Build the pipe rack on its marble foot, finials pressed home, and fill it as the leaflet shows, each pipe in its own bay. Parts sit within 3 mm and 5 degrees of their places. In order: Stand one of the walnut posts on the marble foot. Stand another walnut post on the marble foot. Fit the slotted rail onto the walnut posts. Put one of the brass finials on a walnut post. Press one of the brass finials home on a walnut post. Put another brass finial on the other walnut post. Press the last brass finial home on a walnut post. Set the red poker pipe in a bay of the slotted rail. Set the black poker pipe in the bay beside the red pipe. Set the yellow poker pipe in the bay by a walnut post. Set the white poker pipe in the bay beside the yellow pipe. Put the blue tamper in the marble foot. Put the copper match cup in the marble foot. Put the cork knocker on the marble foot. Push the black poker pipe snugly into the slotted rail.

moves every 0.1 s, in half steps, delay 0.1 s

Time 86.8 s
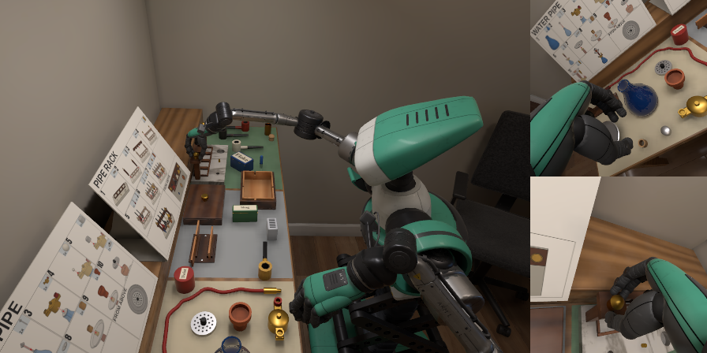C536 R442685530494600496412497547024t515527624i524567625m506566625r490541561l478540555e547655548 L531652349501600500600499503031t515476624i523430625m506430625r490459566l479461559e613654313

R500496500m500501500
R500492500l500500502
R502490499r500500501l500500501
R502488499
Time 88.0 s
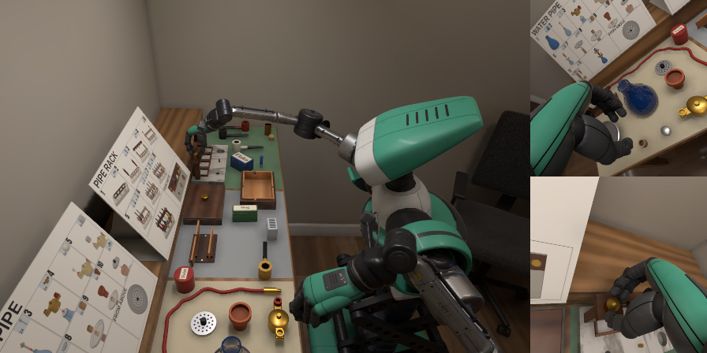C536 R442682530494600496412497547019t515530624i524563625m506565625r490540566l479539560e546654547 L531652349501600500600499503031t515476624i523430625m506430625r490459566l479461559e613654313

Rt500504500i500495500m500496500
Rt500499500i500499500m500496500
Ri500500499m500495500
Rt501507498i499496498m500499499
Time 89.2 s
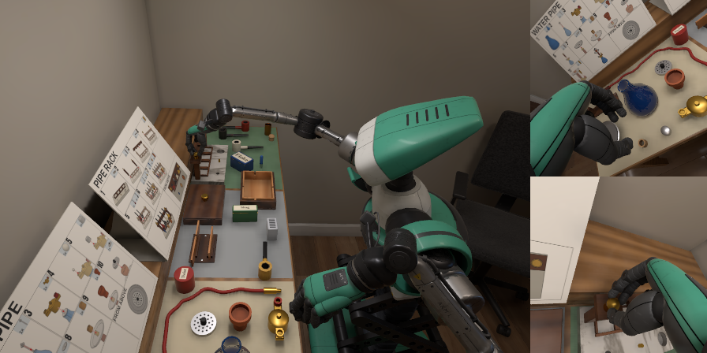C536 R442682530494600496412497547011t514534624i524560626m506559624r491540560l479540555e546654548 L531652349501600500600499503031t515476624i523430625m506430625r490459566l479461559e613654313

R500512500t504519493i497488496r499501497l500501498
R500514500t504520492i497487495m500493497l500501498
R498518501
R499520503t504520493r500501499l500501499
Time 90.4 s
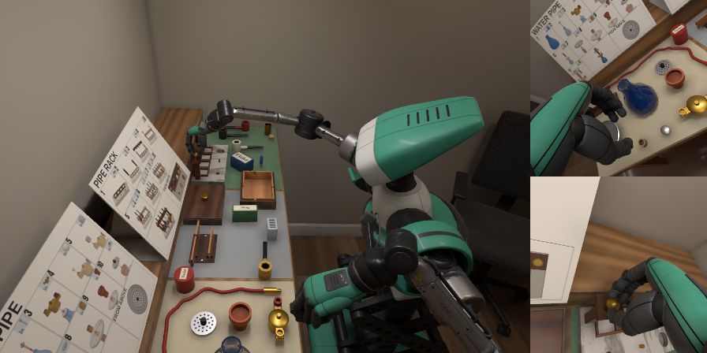C536 R442682530493600495412496547011t514534624i525560625m506559624r490543556l478542551e547654548 L531652349501600500600499503031t515476624i523430625m506430625r490459566l479461559e613654313

hold
hold
R501496502501500497500t502515495i498491497m500494498
R501488502t501505498i499497499m500498499
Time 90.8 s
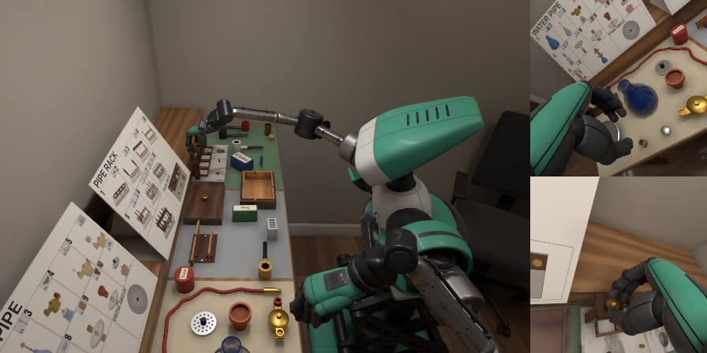C536 R442682530493600495412496547011t514534624i525560625m506559624r490543556l478542551e547654548 L532652349501600500600499503031t515476624i523430625m506430625r490459566l479461559e613654313

R500488500t500499500i500501500m500501500
Rt500499500i500501500m500501500
Rt500499500i500502500m500502500
R500498500t500497500i500504500m500503500
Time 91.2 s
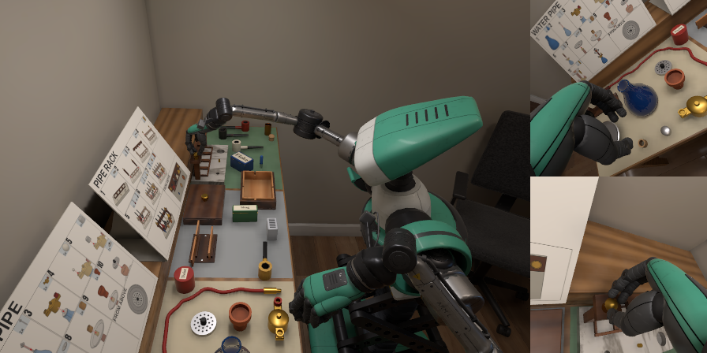C536 R442681530494600495412497547013t514533624i525561626m506561624r490543556l478542551e546654547 L531652349501600500600499503031t515476624i523430625m506430625r490459566l479461559e613654313

Rt501492500i500508500m500509500r500498504l501498503
Ri499507500m500507501r500499503l500499503
Rm500505501r500498507l501498505
Rr500499504l500499503
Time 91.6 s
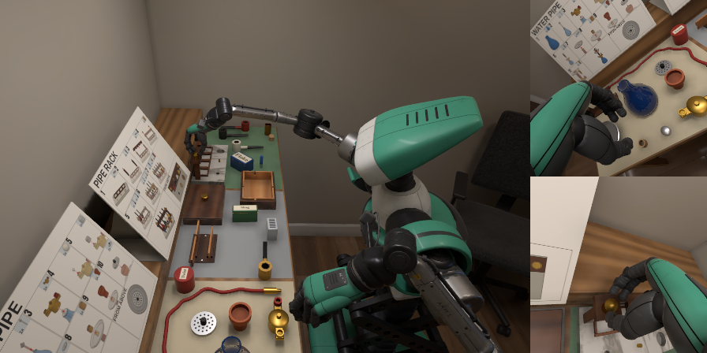C536 R442681530494600495412497547028t515526624i524569626m506568625r490542559l478541554e546654547 L531652349501600500600499503031t515476624i523430625m506430625r490459566l479461559e613654313

R501498502m500501500r500500504
R500492500r500500502l500500502
R500482500r500499503
R502468499r500500502
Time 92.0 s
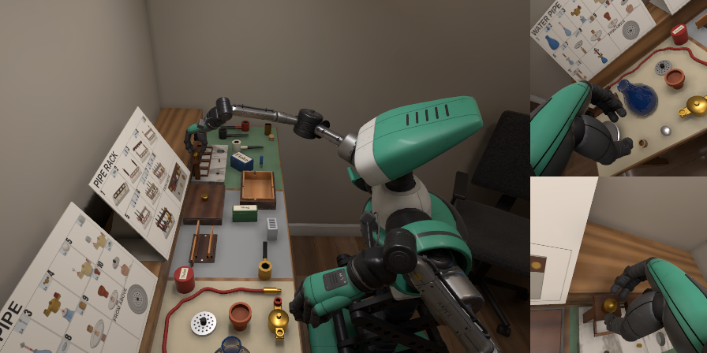C536 R442680530494600495412497547030t515525624i524570626m506569625r490541564l478540557e546653547 L531652349501600500600499503031t515476624i523430625m506430625r490459566l479461559e613654313

R503460501r500500502l500500501
R500464500l500500501
R500474500
hold
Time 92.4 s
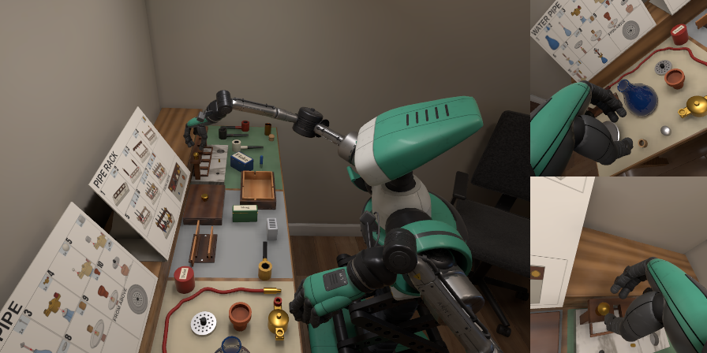C536 R442673530494600495412497547030t515525624i524570626m506570625r490541566l478540559e545651546 L531652349501600500600499503031t515476624i523430625m506430625r490459566l479461559e613654313

Rl501499501
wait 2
Rt500499501
Rt500495501i499506501m500495497
R500498500t500484502i497518502m499483485
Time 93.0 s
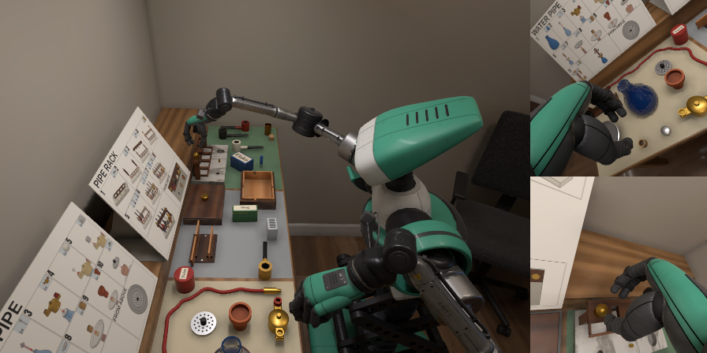C536 R442672530494600496412497547032t515523625i524571626m506568624r490541566l479539560e545651546 L531652349501600500600499503031t515476624i523430625m506430625r490459566l479461559e613654313

Rt500473500i494528500m499475467
Rt500471498i493526498m500481458
Rt500478497i494518496m501493469
Rm501498486
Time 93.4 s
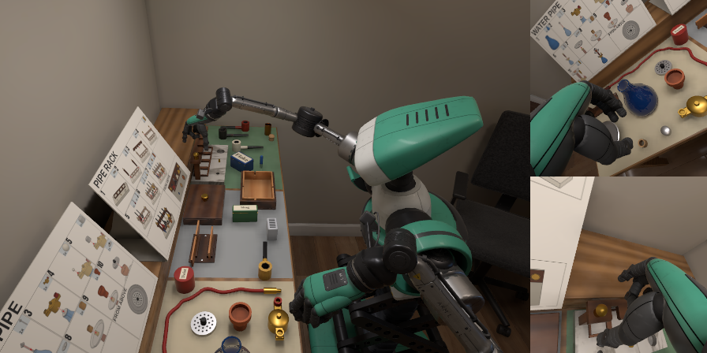C536 R442672530494600496412497547065t515492624i516602625m506544581r490541566l479539560e545651545 L531652349501600500600499503031t515476624i523430625m506430625r490459566l479461559e613654313

Rm500499494
Rm500500496
hold
hold
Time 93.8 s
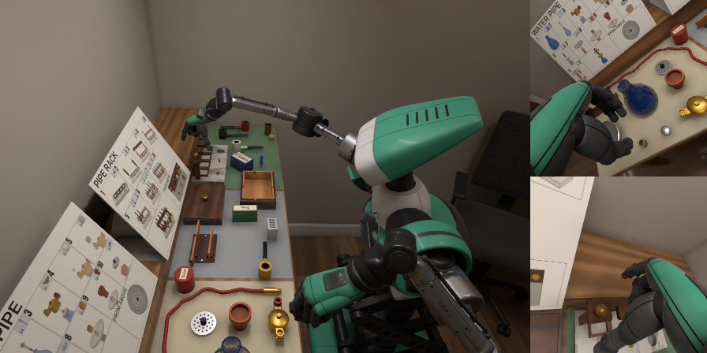C536 R442672530494600496412497547072t515488623i515605624m506544575r490541566l479539560e545651545 L531652349501600500600499503031t515476624i523430625m506430625r490459566l479461559e613654313

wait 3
R511500510502504499500t500502501i500491502
R523500524502510496500t500508502i500486502
R541500545505518492500t500511501i500484501
R558498563508524490500t500513501i500488500
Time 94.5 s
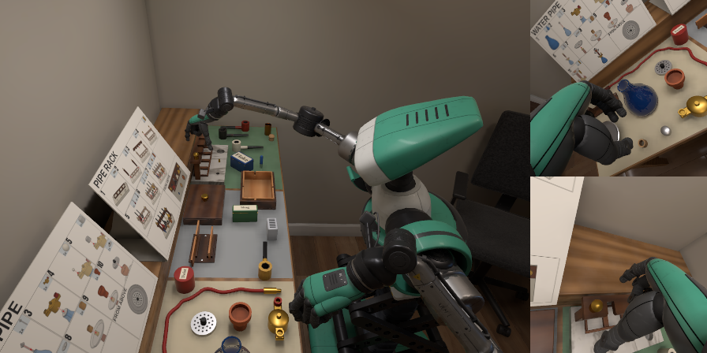C536 R448672536497600498416498554056t514496624i515590625m506544575r490541566l479539560e547651548 L531652349501600500600499503031t515476624i523430625m506430625r490459566l479461559e614654313

R570498574508528487500i500489500
R573500579510530486500i500488500e537492531
R573500579509532485500t500503498i500488500
R574500581511532483500t500508499i500488500
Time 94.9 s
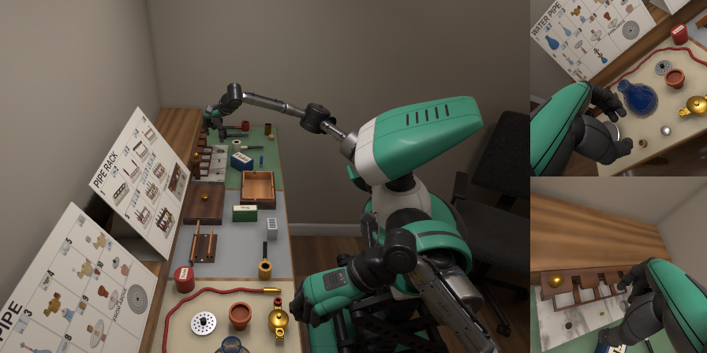C536 R460672550504600504427500568042t515504625i515577625m506544575r490541566l479539560e555650554 L531652349501600500600499503031t515476624i523430625m506430625r490459566l479461559e613654313

R574500581508532483500t500510500i500495500
R574502581508532483500t500511500i500495500
R574500581505532482500t500511500
R573502579505530482500t500511500
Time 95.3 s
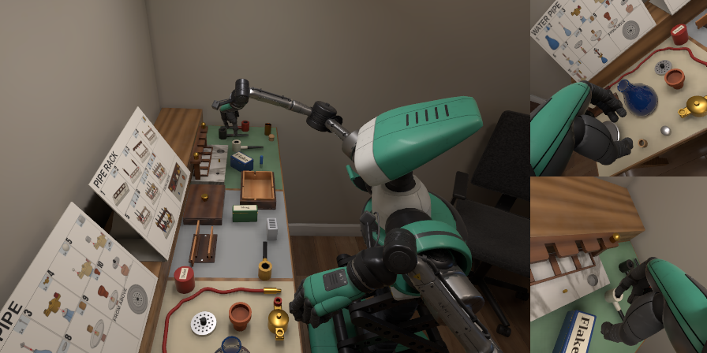C536 R475672567516598507444503583026t515516624i515570626m506544574r490541566l479539560e561651559 L531652349501600500600499503031t515476624i523430625m506430625r490459566l479461559e613654313

R570512578505530482500t500501500i500496500
R568526575505532482500t501506499i501490498m500500498r500500498l500501498
R563544571502532482500t500503500i499500500m500499500r500499500l500501500
R558560567500532481500t500507499i500497499m500499500r500500499
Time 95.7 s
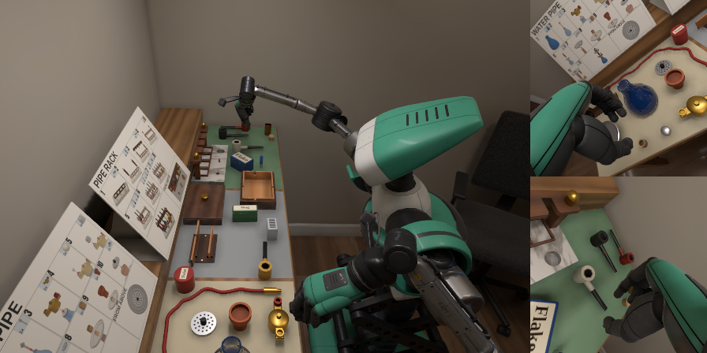C536 R489676582529596505464506593015t515523624i516563625m506544573r490540565l479539559e566652562 L531652349501600500600499503031t515476624i523430625m506430625r490459566l479461559e613654313

R556570564500530481500t500502501i499505501m500500501r500500501l500500501e515508509
R556570564501530483500t500501500
R555568562501530483500
R550564558499528484500
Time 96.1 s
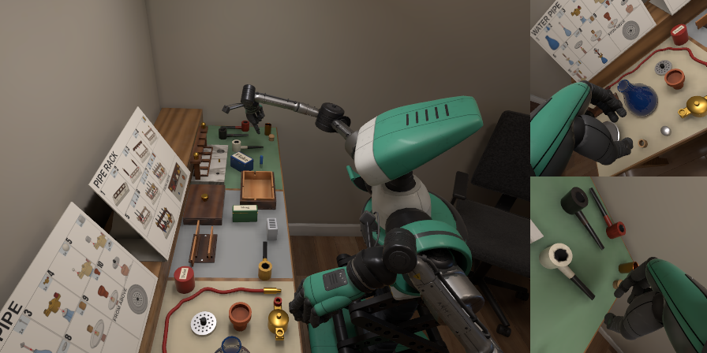C536 R501690594540591497485509598015t515526624i515568626m506544574r490540566l479539560e569655563 L531652349501600500600499503031t515476624i523430625m506430625r490459566l479461559e614654313

R537550543500522488500
R526532529500514493500
R513514513
hold
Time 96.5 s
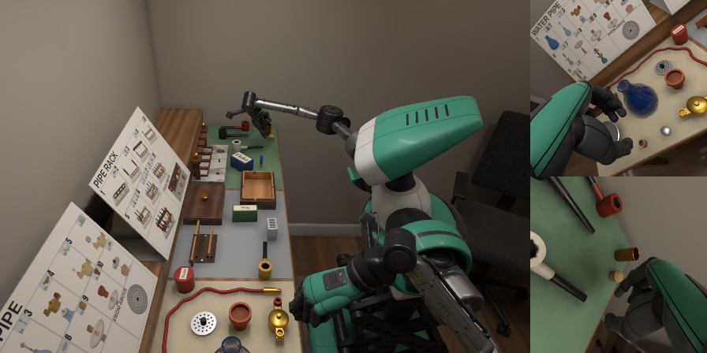C536 R506698601545589492497511599015t515526624i515568626m506544574r490540566l479539560e569657563 L531652349501600500600499503031t515476624i523430625m506430625r490459566l479461559e614654313

hold
hold
B502498500
B508492500
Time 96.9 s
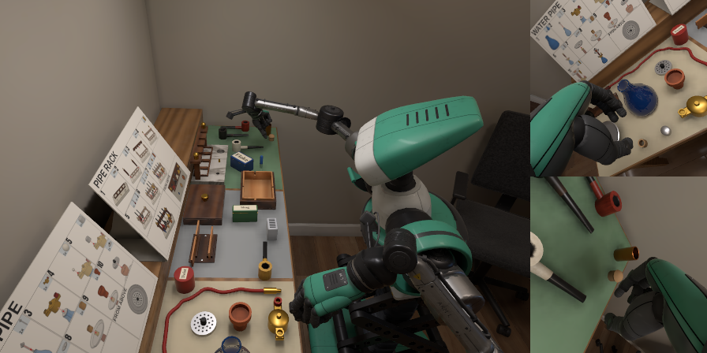C536 R506698601545589492497510599015t515526624i515568626m506544574r490540566l479539560e569657563 L531652349501600500600499503031t515476624i523430625m506430625r490459566l479461559e613654313

B517483501
B526474502
B532468502
B536463502
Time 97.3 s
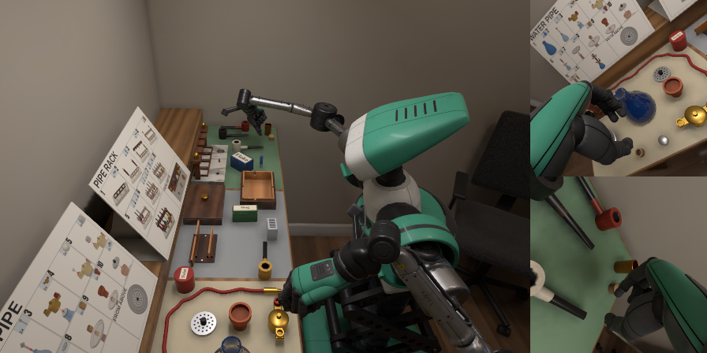C536 R496698609545589493496510599015t515526624i515568626m506544574r490540566l479539560e560657572 L522652358501600500600499503031t515476624i523430625m506430625r490459566l479461559e605654322

B538462502
B538462503
R500500500 B534466502
B529471502
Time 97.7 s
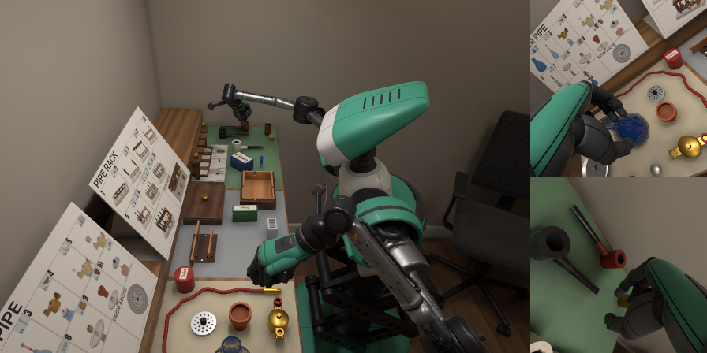C536 R478698625546589493496511599015t515526624i515568626m506544574r490540566l479539560e543657586 L506652373501600500600499504031t515476624i523430625m506430625r490459566l479461559e590654336

B521479501
B512488501
hold
hold
